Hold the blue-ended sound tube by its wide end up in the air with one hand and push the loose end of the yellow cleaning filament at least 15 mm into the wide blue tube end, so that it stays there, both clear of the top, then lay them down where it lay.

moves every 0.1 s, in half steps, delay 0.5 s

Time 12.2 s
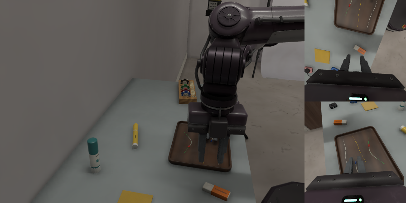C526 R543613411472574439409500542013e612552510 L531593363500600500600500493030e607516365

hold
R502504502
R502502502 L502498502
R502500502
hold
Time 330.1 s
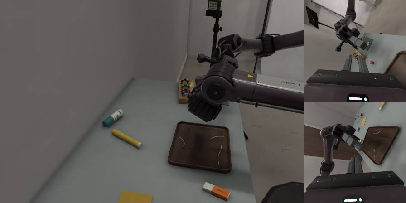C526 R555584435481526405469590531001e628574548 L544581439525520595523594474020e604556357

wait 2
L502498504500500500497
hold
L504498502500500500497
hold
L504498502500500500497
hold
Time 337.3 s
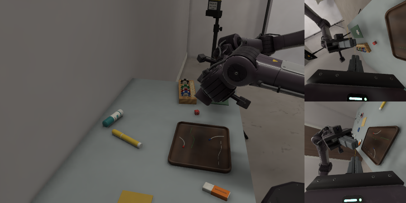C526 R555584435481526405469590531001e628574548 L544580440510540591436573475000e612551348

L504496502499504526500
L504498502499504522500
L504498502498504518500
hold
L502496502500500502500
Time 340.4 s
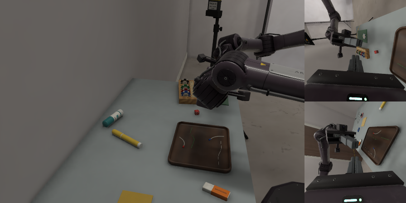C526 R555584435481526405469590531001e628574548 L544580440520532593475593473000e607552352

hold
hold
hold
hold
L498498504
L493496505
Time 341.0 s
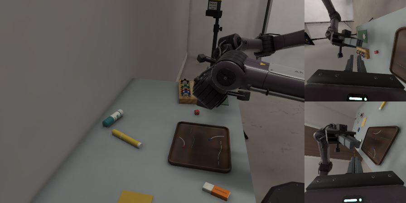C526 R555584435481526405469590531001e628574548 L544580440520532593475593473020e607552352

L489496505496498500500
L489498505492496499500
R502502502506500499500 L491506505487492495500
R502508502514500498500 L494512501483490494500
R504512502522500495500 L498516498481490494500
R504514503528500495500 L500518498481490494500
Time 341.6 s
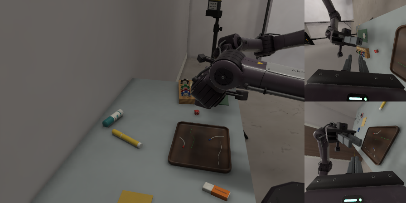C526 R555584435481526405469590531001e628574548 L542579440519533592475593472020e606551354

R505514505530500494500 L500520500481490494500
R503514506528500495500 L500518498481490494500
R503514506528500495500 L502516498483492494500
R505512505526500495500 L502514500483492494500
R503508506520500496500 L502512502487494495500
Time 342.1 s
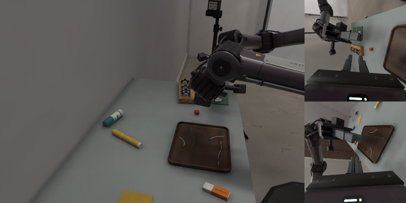C526 R555586436482541410472585544001e625568547 L539583440514546588483588456020e605549355

R502506504514500496500 L502508502492496497500
R502502502 L502504500494498499500
hold
hold
R503496508 L502498496500500502500
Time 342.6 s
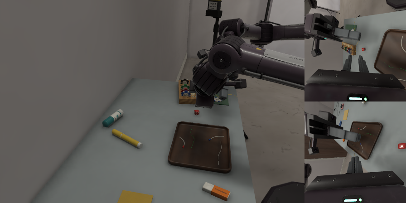C526 R555590437485563424476573564001e620558542 L539588439510559580492581442020e604548356

R504494516500498502500 L500498486499504506500
R505494522501492510500 L500498480494520521500
R505492526504482520500 L497498478490534535500
R504492530506470534500 L497498476489542542500e487448526
R505492528507458543500 L499498476489544542500e491440527
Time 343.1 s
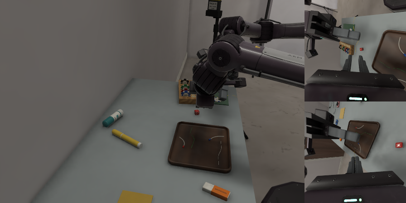C526 R555591437485564425476572566001e619556541 L539589439509560579493580440020e604547356

R505492528508454547500 L499498474489544540500e493444527
R505492526508452549500e506466513 L501500474488546538500e492450531
R505492528508452549500 L503502473488548538500
R503492528508454549500 L505506475488550536500
R503492528506454550500 L507508477490550533500
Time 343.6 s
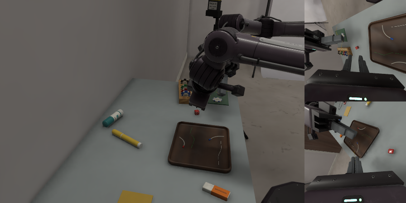C526 R555589444487564424446559560001e621553546 L537589432513570570451566443020e603537360

R501492528506454550500 L509510477490552531500
R499492526506454550500 L511514476489552529500
R497490525504452550500 L514516480491554527500
R493490523504452550500 L516520482491556525500
R488492522504454550500 L518522484491556525500
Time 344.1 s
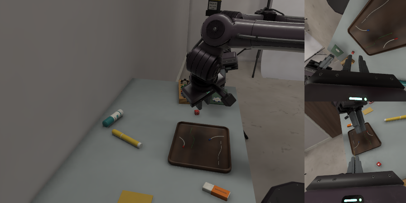C526 R556587451491564424406519527001e624545551 L537590424516581556412537471020e602525366

R484492518504454552500 L518524486493556523500
R482490514502454552500 L516526486492556519500e490500521
R479492511502454550500 L513528488492558517500e487504526
R479494509502454550500e490468469 L511530491494556515500
R478492505502454550500e492460467 L509528495495538511500
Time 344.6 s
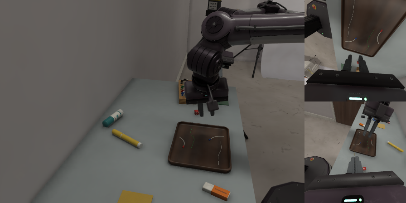C526 R553585458494564423406471483001e625537552 L540596418519590539403512520020e603519370

R478492503502456550500e491462463 L508522499499518506500
R480494502502458548500e491472463 L506518497498506502500e490520503
R482494502501462542500e490482465 L504514500e489524505
R486494502500470534500e488490469 L502506502500500500500
R490496503499478524500e491496475
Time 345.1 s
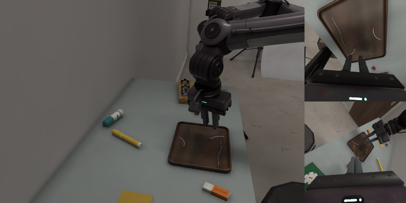C526 R546583460498564423452432445001e624528546 L543604415520595524424500565020e601517374

R498498502497488512500
R502498502498496504500
hold
hold
hold
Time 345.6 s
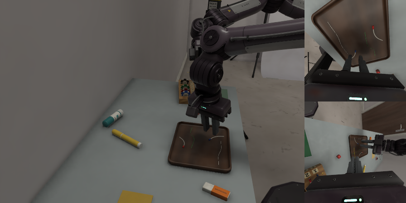C526 R542583461500564423492423436001e622521538 L543607415520595523425500566020e600520373

hold
hold
L502498500
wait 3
L504506502500500500497
L504516500
L502520500
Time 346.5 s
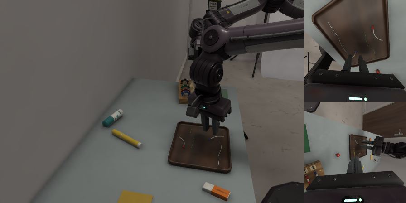C526 R542582461500563423495423437001e622522538 L543607415520595523425500566020e600520373

L502520500
L502518502500500500497
L502514502
L502510502e492520503
Le494518501
L504500500
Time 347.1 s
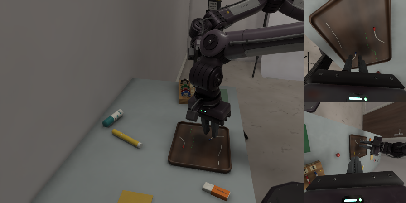C526 R542583461500563423495423437001e622522538 L543611415520595523425500566017e600523373

L504498502
hold
hold
hold
L504498503
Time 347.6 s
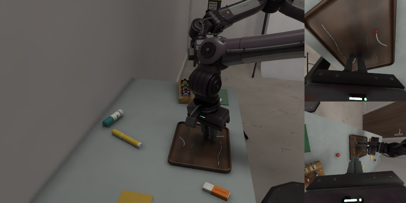C526 R542583461500564423495423437001e622522538 L543614415521595524425500566014e599525373

hold
L504500502
L504500502
hold
hold
L504498502500500500497
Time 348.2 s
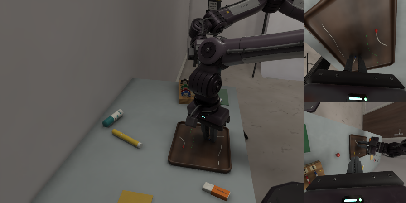C526 R542582461500563423495423437001e622522538 L543614415521595524425500566014e599525373

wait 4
L502498500500500502497
hold
L502498502498498500497
hold
R502498502 L504498502500500500500
hold
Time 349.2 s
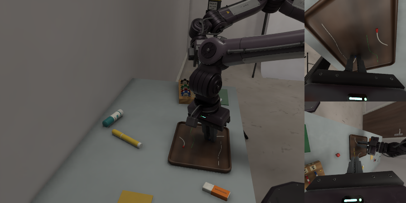C526 R542583461500563423495423437001e622522538 L544614415520595524425500566007e599525372

hold
L502498502500500500507
hold
hold
hold
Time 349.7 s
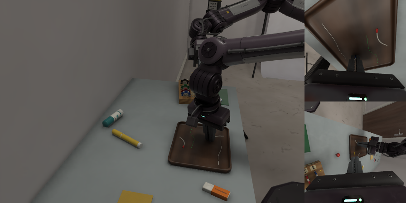C526 R542582461500563423495423437001e622522538 L544614415520595523424500565004e599525372

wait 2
L502492500
L502482500
L504466502
L504450502500502500500
L504444502506508501500
L504444503512514501500
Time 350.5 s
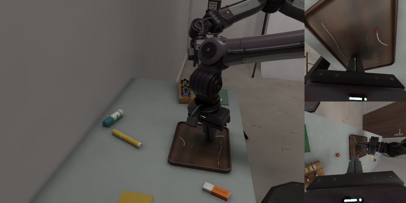C526 R542582461500563423495423437001e622522538 L543613415520595524424500565004e599525372

L507448507518524500500
L510450515526534501500
L515456524531536502500
L518464534531534504500
L521474540533534504500
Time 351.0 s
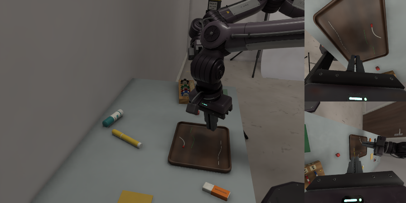C526 R542582461500563423495423437001e622522538 L544601415521594527428496569004e601520372

L521482544533534506500
R502500496 L522486546533532508500
R501502488 L520486546535530510500
R502504482 L520488546535530510500
R502504480 L522490546536528512500
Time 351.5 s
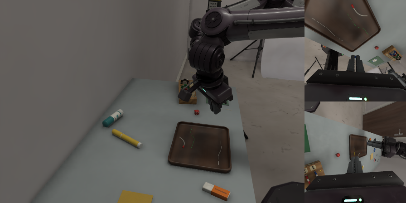C526 R542582461500563423495423437001e622522538 L547591422530585544455472585004e602517373

R500504480 L522488546538526514500
R501506478 L520488546538526514500
R501506478 L517490542534522514500
R502506480 L516492536528516513500
R502504480 L513494527521512510500
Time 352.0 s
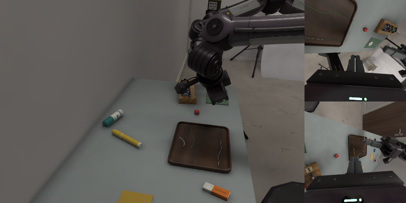C526 R541584457500564423495423437001e621523536 L552588435539571559484442580004e602521369

R502502482 L508494517515508506500
R501502488 L505496509506504503500
R503502492
R503500496
hold
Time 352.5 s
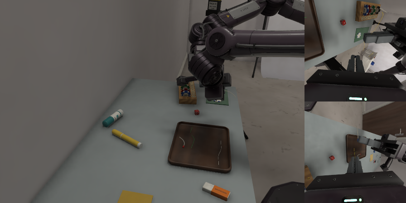C526 R541586450501564423495423437001e619524532 L556586445544557570507420560004e602528365

hold
hold
R508498499
R512500499
R512498499
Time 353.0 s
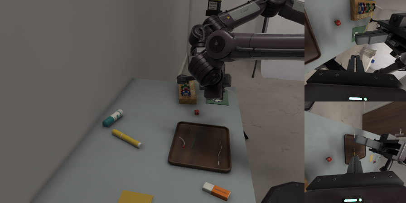C526 R540586448500564423495423437001e618525530 L556585446544555571509419558004e602529365

R508498499
R506498499
hold
hold
R506498501
R508498499
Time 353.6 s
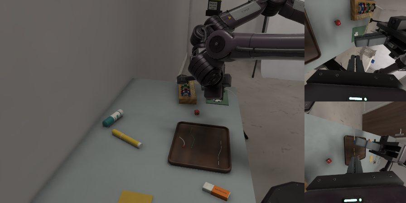C526 R542586447500563423495423437001e619524531 L556585446544555571509419558004e602529365

R508498499
R510500501
R510500501
hold
hold
hold
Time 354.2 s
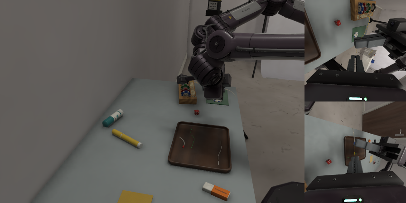C526 R543586447500564423495423437001e619523531 L556585446544555571509419558004e602529365

hold
R506498501
R510498499
R510498499
R508498501
R508498501
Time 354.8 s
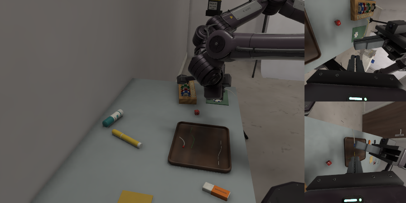C526 R544587447500564423495423437001e620523532 L556585446544555571509419558004e602529365

R508498501
hold
R506498499
hold
R504498502
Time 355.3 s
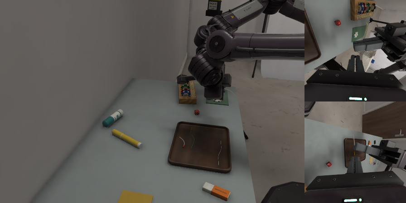C526 R546587446500563423495423437001e620522533 L556585446544555571509419558004e602529365

hold
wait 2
R506498499
hold
R506498501
R506498501
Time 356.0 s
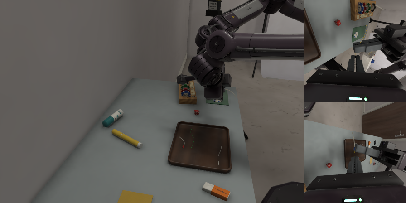C526 R546587446500563423495423437001e620522533 L556585446544555571509419558004e602529365

hold
hold
hold
R506498501
R508498503
hold
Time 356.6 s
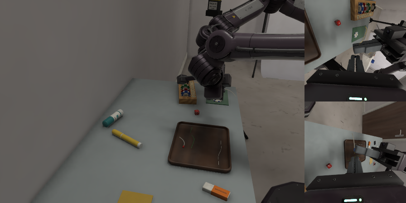C526 R547587446500564423495423437001e621521533 L556585446544555571509419558004e602529365

R506498501
hold
hold
hold
R502498502500500500517
hold
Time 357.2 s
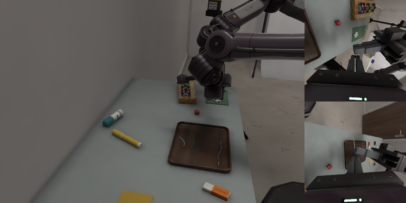C526 R548587446500564423495423437001e621521534 L556585446544555571509419558004e602529365

hold
hold
hold
hold
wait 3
R505494507
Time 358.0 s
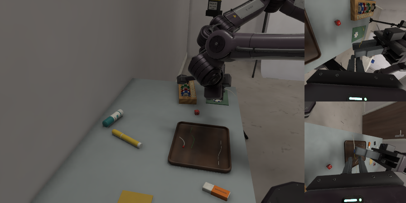C526 R548587446500564423494423436018e621521534 L556585446544555571509419558004e602529365

R506486513
R503472528
R501464540
R487464544
R475472541
R470476538
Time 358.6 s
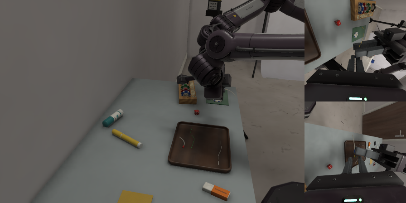C526 R548585447500564423494423437018e622520535 L556585446544555571509419558004e602529365

R472480536
R477484529
R483488522
hold
R500496504
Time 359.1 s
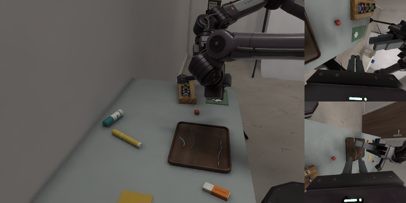C526 R543577458500564423495423437018e623519537 L556585446544555571509419558004e602529365

hold
hold
L502500496496496498500
L499500488489492493500
L496500480481486490500
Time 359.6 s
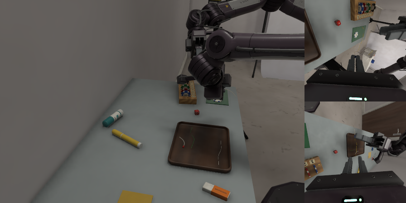C526 R539575463501564423495423436018e622520537 L556585446544555571509419558004e602529365

L493502475472480487500
L490504471470478485500
L490504469470476485500
L490504469470474487500
L490504471472474487500
L490506471472474487500
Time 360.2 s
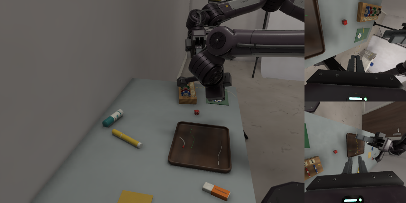C526 R539575463501564423495423436018e622520537 L555586442541562567496428569004e602526365

L490504471473474489500
L490504471473472491500
L490506471473472491500
L490506469475470491500
L490506471475470493500
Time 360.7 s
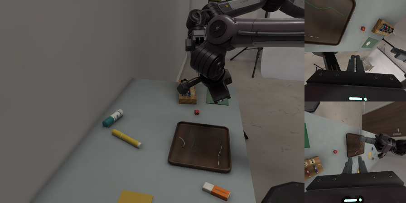C526 R539575463500564423495423436018e622520537 L551588433534574558469451581004e603522367

L490510471475470493500
L491512473477468495500
L491518475477468495500
L493524479477468495500
L494528483477466497500
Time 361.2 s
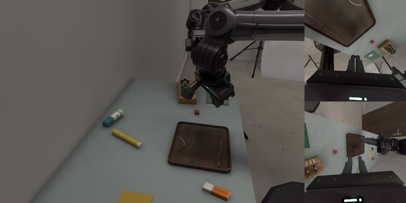C526 R539575463501564423494423437018e622520537 L547590424526584547442475578004e603520368

L496532486480466498500
L499534490484472498500
L499534494486478500500
L500534496492488501500e493508507
L502534498
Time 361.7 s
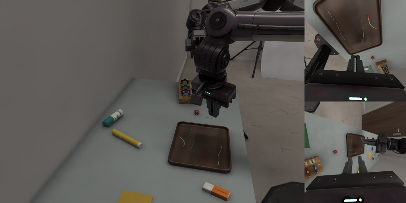C526 R539575463501564423494423437018e622520537 L544596417518592534420494559004e603521367

L502530498
L502528498
L504520498
L502514500
L502512500
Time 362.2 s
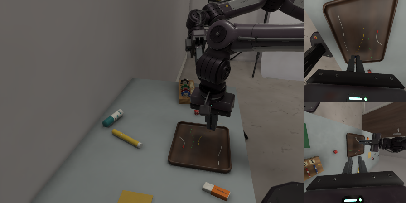C526 R539575463500564423495423437018e622520537 L543606415514595528411500545004e603525366

L504510500
L504508502
L502506502
L502504502
L502502502
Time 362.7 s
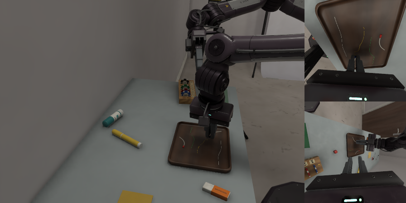C526 R539575463500564423495423436018e622520537 L543612414514595528411500545004e602528365

hold
hold
L504500502500500500509
hold
L502500500
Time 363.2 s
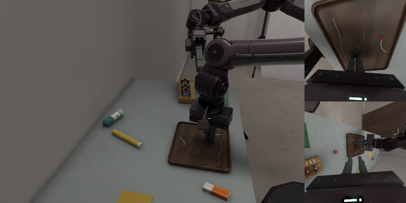C526 R539575463500564423495423437018e622520537 L543614414514595528411500545004e602529365

hold
hold
L504498502
hold
hold
hold
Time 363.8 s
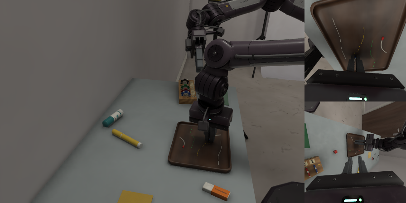C526 R539575463500564423495423437018e622520537 L543614414514595528411500545005e602529365

hold
L502498502500500500510
hold
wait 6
L502494502
L502490502
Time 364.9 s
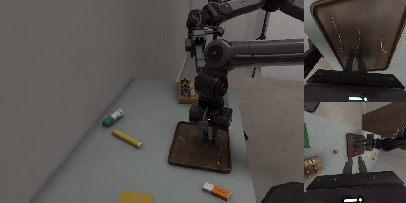C526 R539575463500564423495423437018e622520537 L543614414514595528411500545015e602529365

L504482502
L504476502
L505468505
L507460511
L510458517
L512460519
L512466515
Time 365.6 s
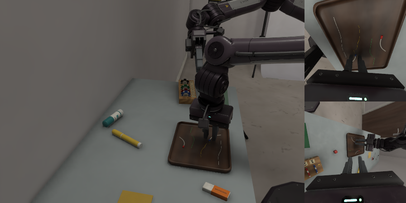C526 R539575463501564423495423437018e622520537 L543611414514595528411500545015e602528365

L509474511
L505486507
hold
hold
hold
